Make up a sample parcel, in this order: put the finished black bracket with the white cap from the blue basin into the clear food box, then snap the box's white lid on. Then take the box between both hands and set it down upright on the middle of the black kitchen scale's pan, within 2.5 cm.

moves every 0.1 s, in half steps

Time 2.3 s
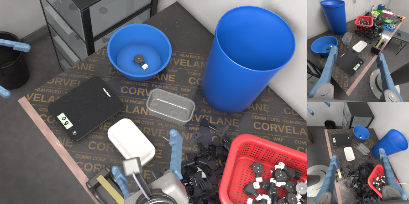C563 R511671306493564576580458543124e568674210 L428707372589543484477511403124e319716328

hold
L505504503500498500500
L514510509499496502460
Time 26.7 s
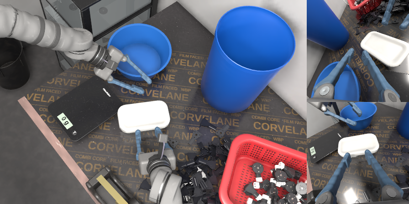C563 R516761353485557580598500518045e537735218 L514755390580556477444556439025e407662376

L497526505
L499510502504504500500
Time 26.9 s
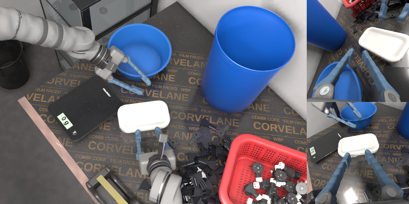C563 R516761353485557580598500518045e537735218 L514758391578557475440557444025e409665376

L500502500
hold
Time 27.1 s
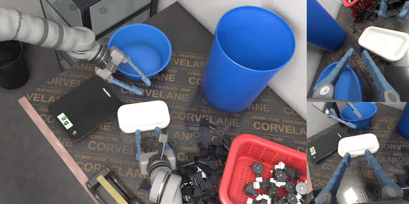C563 R516761353485557580598500518045e537735218 L514759391578557475440558445025e409665376

hold
R500510500 L500510500
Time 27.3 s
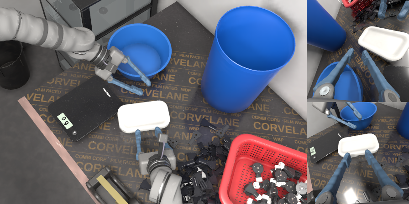C563 R516761353485557580598500518045e537735218 L514759391578557475440558445025e408665376

R500522500 L500520500
R499542502 L501542498
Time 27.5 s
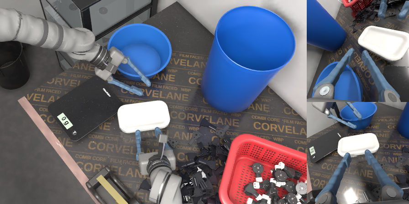C563 R516762353485557580598500519045e537736218 L514760391578557475440558445025e409666376

R501558503 L501558498
R500570504 L502572496
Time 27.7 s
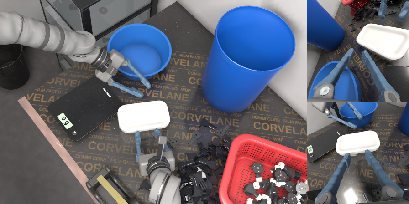C563 R516767353485557580598500519045e535737218 L514764391578557475440558445025e410670376

R499574506 L501574494
R497560512 L502560486
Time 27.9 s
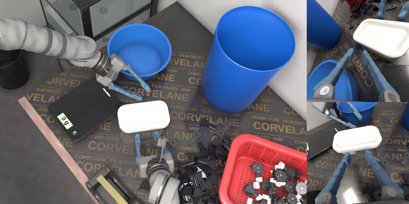C563 R516773354485558580598500519045e533739218 L514770390578557475440558445025e411675375

R495542520 L503542479
R495522524 L505522476
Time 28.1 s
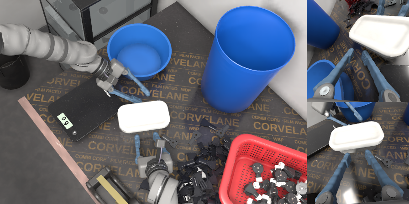C563 R516777355485557580598500519045e532740219 L514775389578557475440558445025e412678374

R495510524 L505510474
R497502521 L505504480
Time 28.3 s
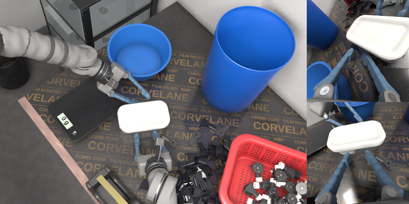C563 R515778357485557580598500519045e531740221 L515776386578557475440558445025e412679374

R498500514 L502500486
R498500508 L502500492
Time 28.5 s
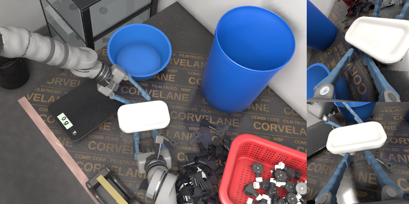C563 R515778358485557580598500519045e530740223 L515776385578557476440558445025e411679374

hold
hold
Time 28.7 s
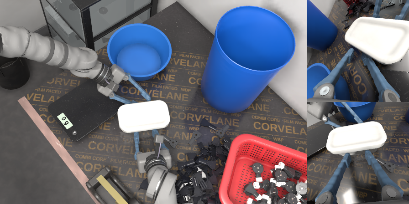C563 R515778358485558580598500518045e530740223 L515776385578557476440558445025e411679374

hold
R495494506 L496494494
R490484511500498500500 L492486494
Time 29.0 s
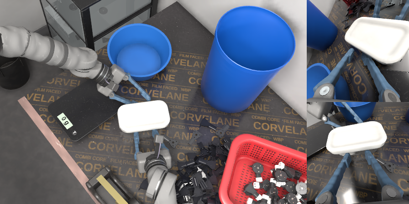C563 R515778358485558580598500519045e530740223 L514775385578557476440558445025e411678375

R483468514500496500500 L482468496498496499500
R475450517500492500500 L472454498498494499500
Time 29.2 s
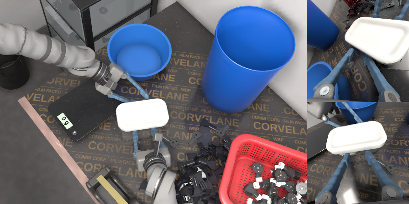C563 R513776359484558580598500520045e531740224 L513773386579557477441558444024e409677375

R465438519500488500500 L458440500498490499500
R454432523503484499500 L445438505497486501500
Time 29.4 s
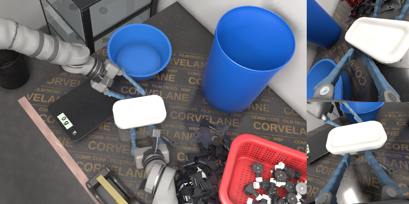C563 R512772360482558579598500522045e532738225 L510769387579557479443558443024e404672377

R445440528503476499500 L430444507497478501500
R439452531502470501500 L418456510498472499500
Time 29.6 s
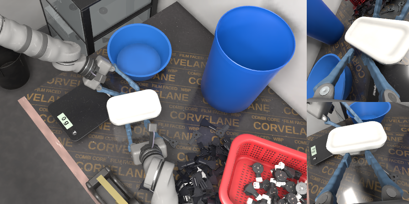C563 R508767362478558579596500528045e534736228 L505764388580558484446558439024e397667378

R431468534500462500500 L407472510498464499500
R425478538500458500500 L398484510496460498500
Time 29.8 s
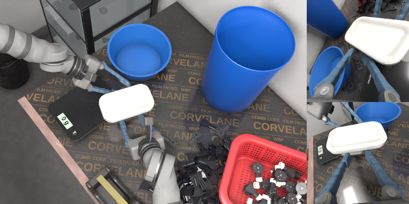C563 R503764364470558576593500537045e536733232 L497761390581558493453559434024e385667379

R422488539500454500500 L393490508496458498500
R419490542502452501500 L393492508496456498500
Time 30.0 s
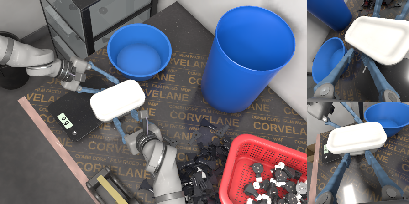C563 R496763367458558570585500552046e536730238 L486761392582558505464558427024e370672377

R415492545502452501500 L391492507498456499500e334592439
R415492545502454501500 L394490510500456500500e362570436
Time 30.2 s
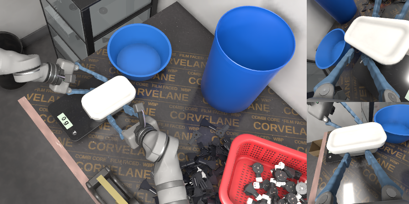C563 R490762370448558563577500564046e536727244 L476761393580558516473558423024e355681373

R427498539500464500500 L414492509501464498500e402546446
R444502531500474500500 L438496505499472497500e432538455
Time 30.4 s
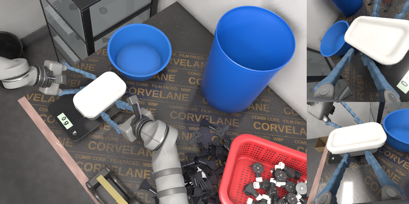C563 R484762373441558557570500572046e533724252 L469760395577558525482558421024e345685368

R454506523500480500500 L458500500499480497500e449544459
R459506521502482501500 L465504499499482497500e454554457
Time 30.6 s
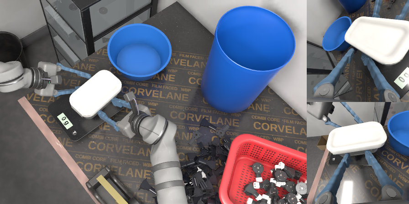C563 R482763375438558553566500575046e531723256 L465761395576558530487558420024e341688365

R460514519502484501500 L469514496499486497500e460566453
R463526518502484501500 L473526496499486497500e467578447
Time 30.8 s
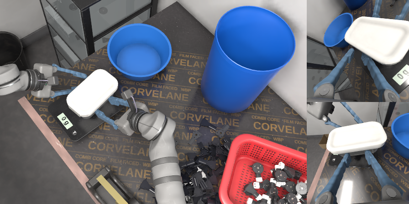C563 R480764376436558551562500578046e529722259 L461762396574558533490558419024e337693361

R464538516502486501500 L477538498499488497500e474588442
R469544514500488500500 L481546498499490497500e482588443
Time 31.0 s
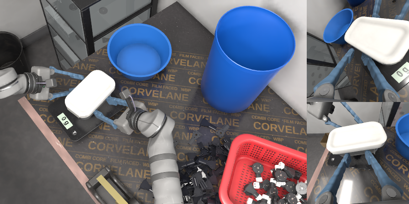C563 R478768377434557548559500581046e526722262 L459765396573558536493558419024e334699357

R471546511500492500500 L486548496499492497500e489580447
R476538509 L494540495e495564458
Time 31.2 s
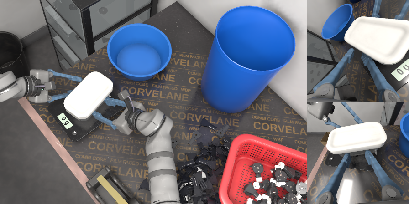C563 R477772378433558547557500582046e524722264 L457769396572558537495558419024e333706352

R482528505 L501528494e501546470
R487514505 L505514494
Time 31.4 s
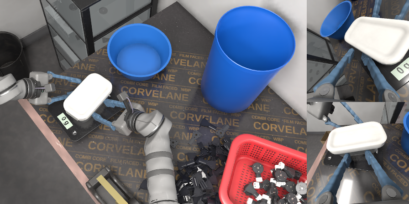C563 R476774378433558546557500582046e522722265 L457771397572558538496558419024e333709350

L507506494
hold
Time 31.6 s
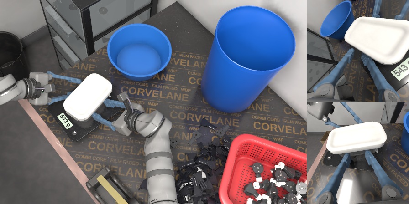C563 R476774378433557547557500582045e522723265 L457771397572558538496558419024e333710349

hold
R494504499 L501504498
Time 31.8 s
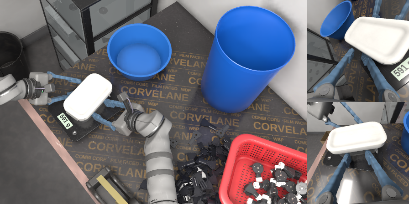C563 R476774378433557547557500582045e522723265 L457771397572558538496558419024e333711349

R502502496 L494502504e494504493
R515498487 L482498511e486496491
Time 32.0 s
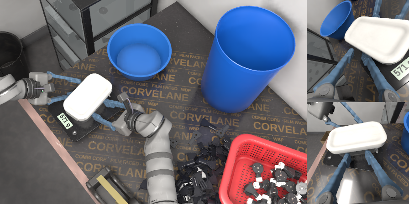C563 R476774377433557547557500582045e522723265 L456772397573558537496558419025e332710349

R531488477 L468488522e480486491
R542464471 L459464527e470462499
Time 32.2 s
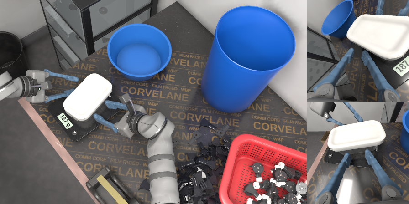C563 R479773375433558547557500582045e524723263 L453770399573557538496558419025e331710348

R543438469500500500540 L458438529500500500540e465436508
R541414473500498500540 L459414527500500500540e465408519
